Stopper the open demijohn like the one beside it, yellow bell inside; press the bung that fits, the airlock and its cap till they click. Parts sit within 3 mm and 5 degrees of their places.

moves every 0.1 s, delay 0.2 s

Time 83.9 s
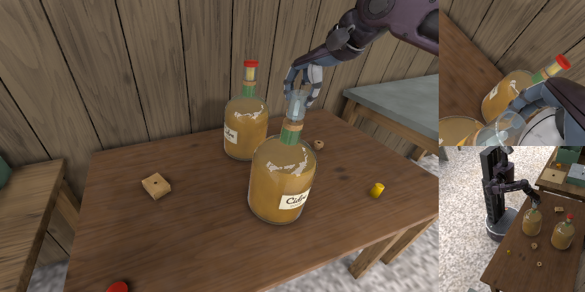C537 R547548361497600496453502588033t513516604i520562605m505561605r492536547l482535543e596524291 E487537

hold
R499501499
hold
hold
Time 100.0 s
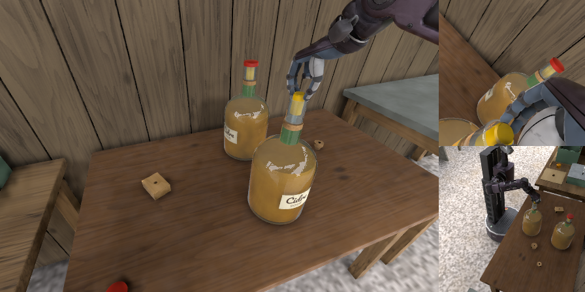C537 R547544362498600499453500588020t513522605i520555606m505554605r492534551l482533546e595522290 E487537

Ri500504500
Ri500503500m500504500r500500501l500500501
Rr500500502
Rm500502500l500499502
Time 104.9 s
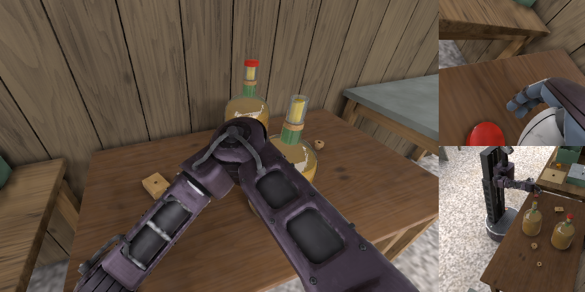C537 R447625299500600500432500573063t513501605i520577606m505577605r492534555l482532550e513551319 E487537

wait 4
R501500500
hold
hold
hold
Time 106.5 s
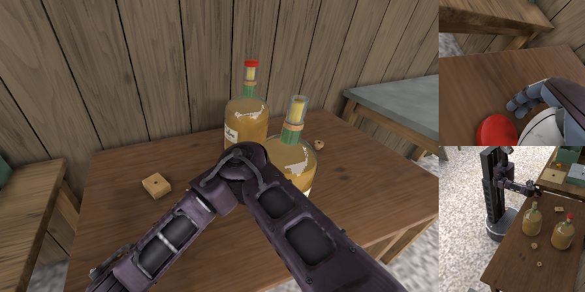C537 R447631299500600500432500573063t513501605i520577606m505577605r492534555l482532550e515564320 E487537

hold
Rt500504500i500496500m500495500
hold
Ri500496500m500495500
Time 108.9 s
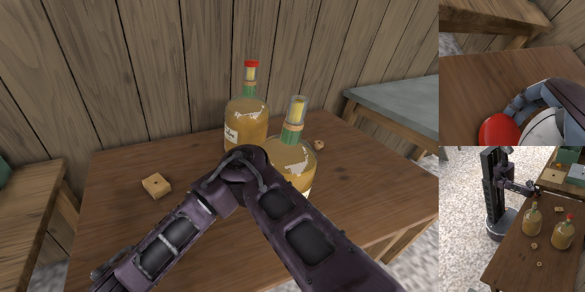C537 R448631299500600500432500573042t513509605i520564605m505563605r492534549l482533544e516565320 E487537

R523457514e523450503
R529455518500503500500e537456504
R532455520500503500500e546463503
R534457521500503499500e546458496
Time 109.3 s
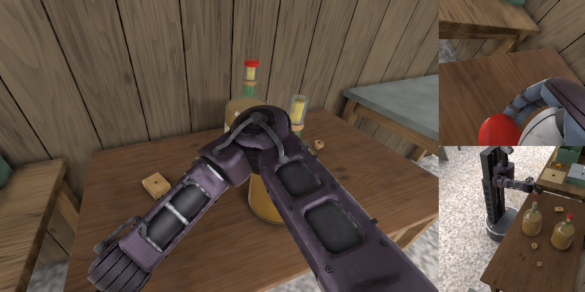C537 R455615303500600500433500574042t513509605i520564605m505563605r492535548l482535543e521547321 E487537

R535458522500502499500e548455490
R535459522500502499500e551462487
R536459522500503500500r500501499e554472485
R536460523500503500500e553480482
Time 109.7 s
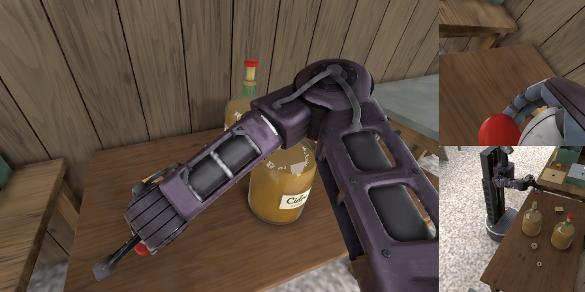C537 R469597312500600500436500577042t513509605i520564605m505563605r492535547l482535543e540530320 E487537

R537460523500503499500
R537461523500503499500
R537462523500503500500
R537462524500503500500
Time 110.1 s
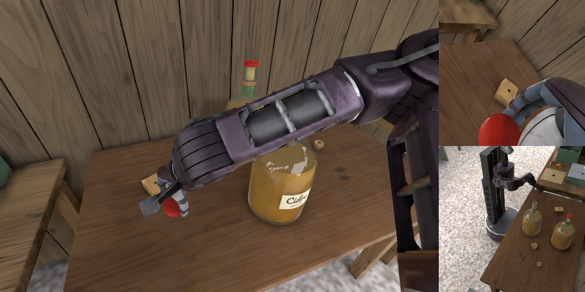C537 R484581322500600500439500580042t513509605i520564605m505563605r492536547l482535543e562521313 E487537

R538463524500503499500
R538464525500503499500
R538464525500503499500e526502481
R538464525501503499500e522501482
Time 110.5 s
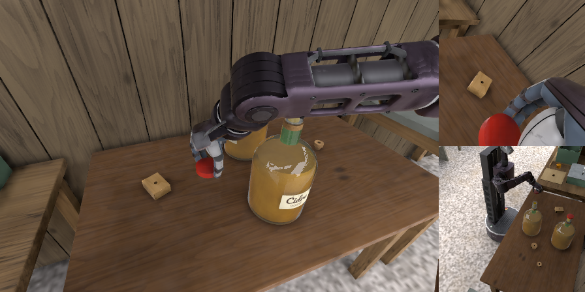C537 R500565332500600500443500582042t513509605i520564605m505563605r492536547l482535543e579520304 E487537

R539465524501503499500e518501485
R539466525500503499500e514497485
R539467525500504500500e509492484
R540466526500504500500e506491486
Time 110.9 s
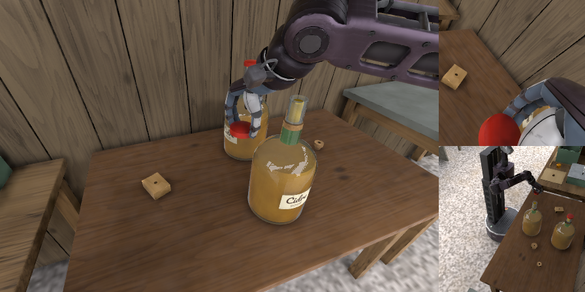C537 R517551343500600500446500584042t513509605i520564605m505563605r492536547l482535543e589521297 E487537

R541467526501504499500e503490489
R540471525501503499500e499490493
R538474524501503499500e497494497
R532482521e497498502
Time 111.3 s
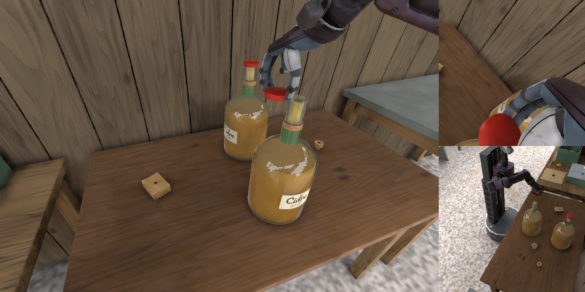C537 R534537354500600500451500587042t513509605i520564605m505563605r492536547l482535543e591518291 E487537

R524494516
R514504509
R506510503
R500509500
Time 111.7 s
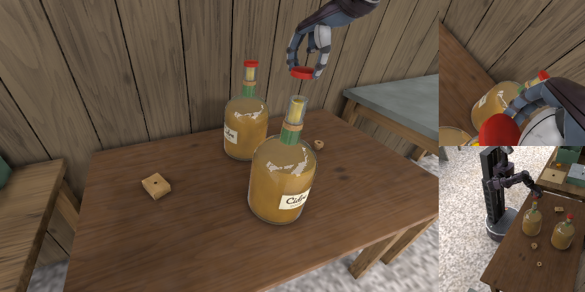C537 R547532361500600500452500588042t513509605i520564605m505563605r492536547l482535543e591517291 E487537

hold
hold
R499500499
hold
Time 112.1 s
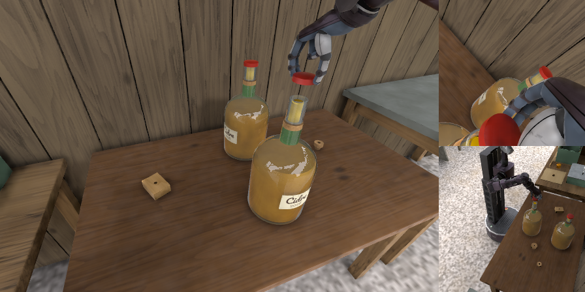C537 R547535362500600500453500588042t513509605i520564605m505563605r492536547l482535543e592519291 E487537

R499500499
R499504499
R499510499
R499516500
R498519499
R498517499
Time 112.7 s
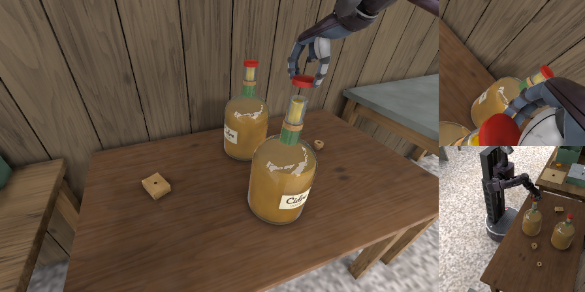C537 R547536362500600500453500588042t513509605i520564605m505563605r492536547l482535543e593520291 E487537

R499512499
R500509499
R499507499
R499506499
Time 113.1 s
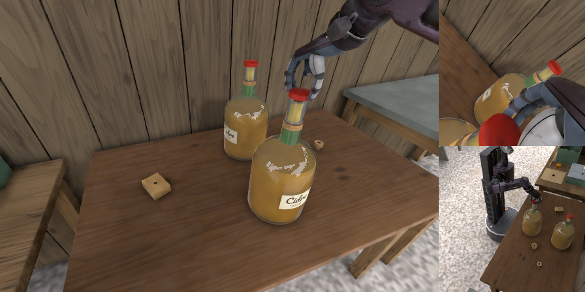C537 R547544362500600500453500588042t513509605i520564605m505563605r492536547l482535543e595523291 E487537

R499506499
R499503499
hold
hold
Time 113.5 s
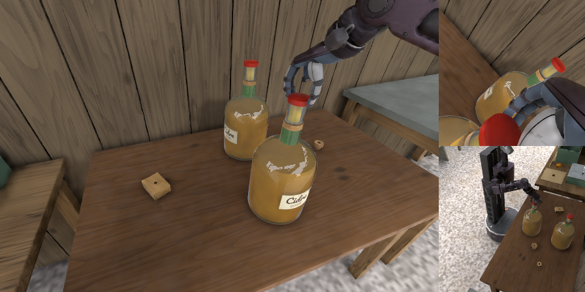C537 R547546362500600500453500588042t513509605i520564605m505563605r492536547l482535543e596525291 E487537

Rt500506500i500497500m500497500
Rt500501500i500500501m500499500
Rt500498500i500502500m500502500
Rt500496500i500504500m500504500
Rt500493500i500509499m500510500r500500501l500500501
Rt500496500r500499505l500499503
Rt500500499i500504500m500505500r500499504
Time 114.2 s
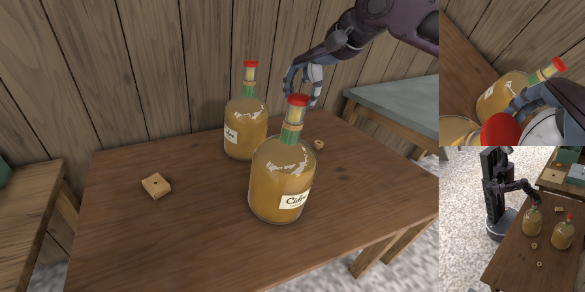C537 R547547362500600500453500588048t513506605i520567606m505566606r492536547l482535543e596525291 E487537

Rt500502500l501499504
R499497499r500498503l501499503
R500494499l500499503
R500490498r500499503
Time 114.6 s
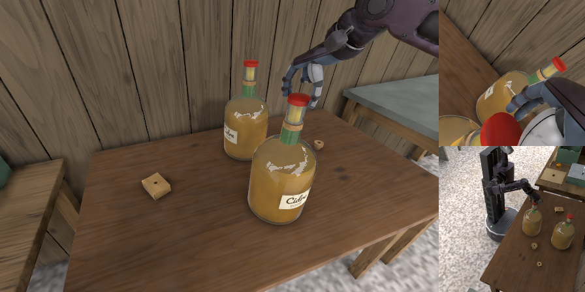C537 R547547362500600500453500588056t513505604i520573606m505573606r492535551l482533547e596525291 E487537

R499489497e497493498
R499491498l500500501
Rr500501501
R499499499
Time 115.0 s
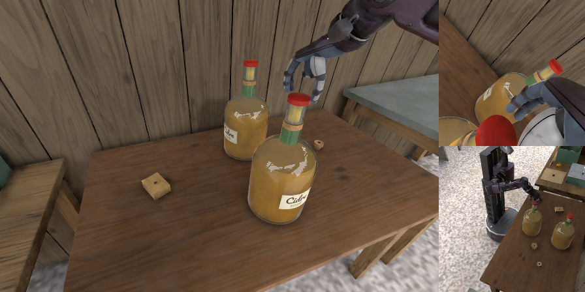C537 R547543361500600500452500588056t513505605i520573606m505573606r492533554l482532549e595523291 E487537

hold
Rt500511500i500489500m500488500
hold
Rt500510500i500490500m500488500
Rt500503500i500494500
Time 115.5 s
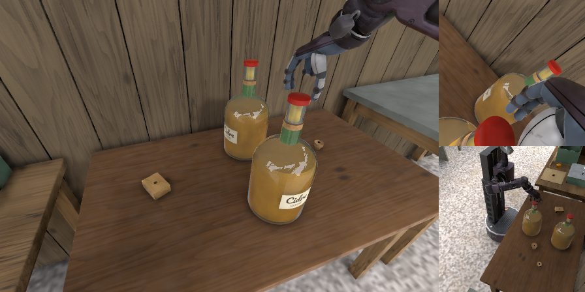C537 R547542361500600500453500588055t513505605i520573606m505573606r492534555l482532550e595522290 E487537

Rt500503500
Rt500504500
Rt500503499i499497499m500498499
Rt500503500i500499500m500500499
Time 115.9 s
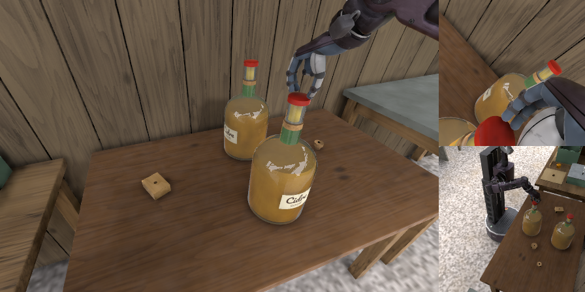C537 R547542361500600500453500588031t513516605i520560606m505559606r492534555l482532550e595522290 E487537

R499501499t500501500
R499504499i500501500m500501500
R499507499
R499508500
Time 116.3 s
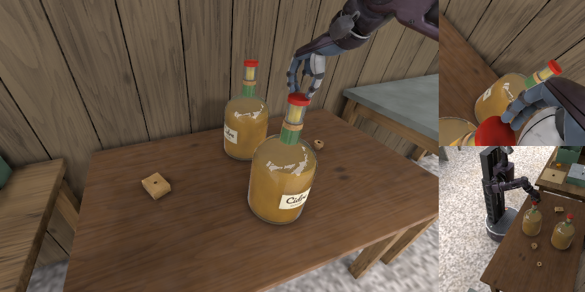C537 R547543361500600500453500588026t513520605i520558606m505558605r492534555l482532550e595522290 E487537

R500512500
R500515500
R500518500
R500521501m500499501
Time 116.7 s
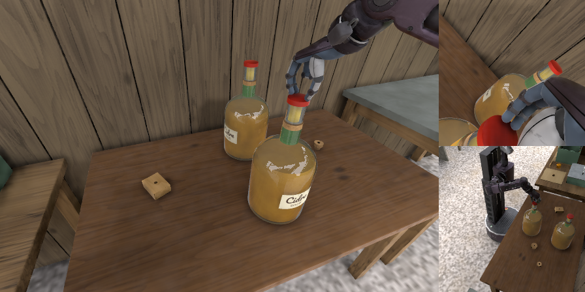C537 R547544362499600502453498588027t512520605i520559605m505559605r492534555l482532550e596524291 E487537

R500522502t501501500i501501500m500500501
Rt502506499i500498500m500498500l501500499
Rt502508499i500497500m500497500r500500498l501501498
hold
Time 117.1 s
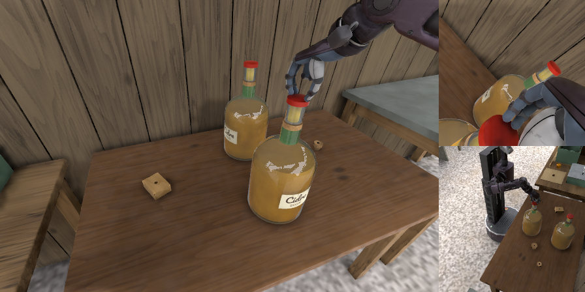C537 R547544362499600503453496588027t511520604i519560605m505560605r492534555l482532550e597524291 E487537

Rr500500497l500500498
Rl500500498
R500517502
R500511502r500501498l500501498
R500498502
R502484499t502507499
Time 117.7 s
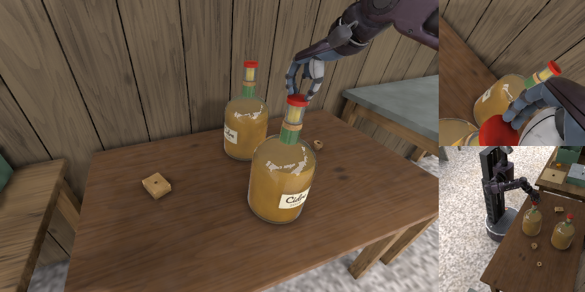C537 R547544362499600503453497588027t511521604i519560605m505560605r492534552l482533547e597524291 E487537

R507472486t501499500i500503500m500504500r500500501l500500501e501489491
R513467470t500482502i501515501m500516501r500499502l500500502e509491482
R516472465t500473501i501522500m500522500r500498503l500500503e513494477
R515479470t500478500i500518500m500518500r500499503e510492476
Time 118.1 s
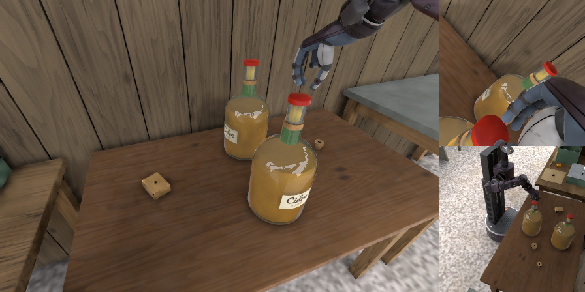C537 R549538359500600500453500588020t513526603i519558605m505558605r492535551l482534546e596521289 E487537

R510487480499500500500e506491480
R506492487m500503500r499501502l500499502e503493486
R502496494
hold
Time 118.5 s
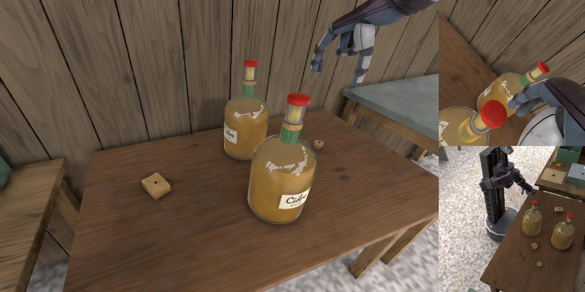C537 R555529347500600501453499588068t513500605i520580605m505580605r492533554l482534548e600518280 E487537

hold
hold
hold
hold
hold
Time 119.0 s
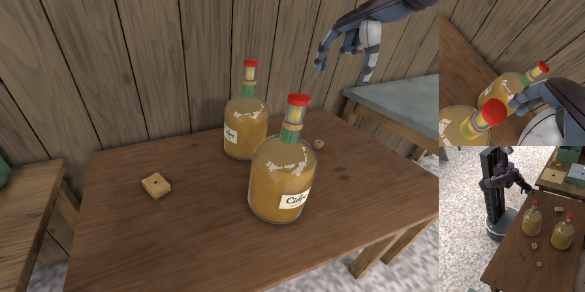C537 R556528346500600500453500588070t513498604i520581605m505581605r491534555l482533550e600517278 E487537

R498500499
hold
hold
hold
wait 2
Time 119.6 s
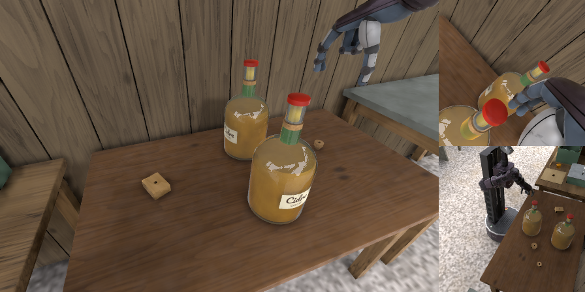C537 R555528346500600500453500588070t513498604i520581605m505581605r491534555l482533550e600517278 E487537

hold
hold
hold
hold
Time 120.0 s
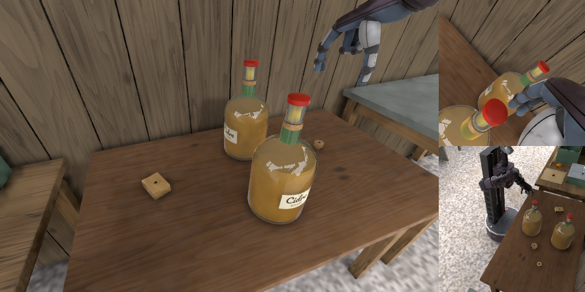C537 R555528346500600500453500588070t513498604i520581605m505581605r491534555l482533550e600517278 E487537

hold
hold
hold
hold
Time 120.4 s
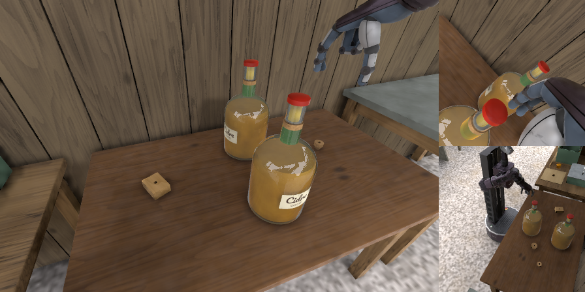C537 R555528346500600500453500588070t513498604i520581605m505581605r491534555l482533550e600517278 E487537

done
